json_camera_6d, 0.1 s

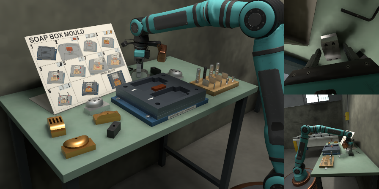R -11 -110 1366, -3 90 42, 12 -42 90, 72. Camera 1332, 3 -91 -42
{"arm": {"position": [-0.011, -0.110, 1.366], "rotation": [-0.992, -0.084, 0.098, 0.124, -0.417, 0.900], "gripper": 0.072}}

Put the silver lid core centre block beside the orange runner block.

{"arm": {"position": [-0.011, -0.109, 1.366], "rotation": [-0.992, -0.084, 0.098, 0.124, -0.418, 0.900], "gripper": 0.032}}
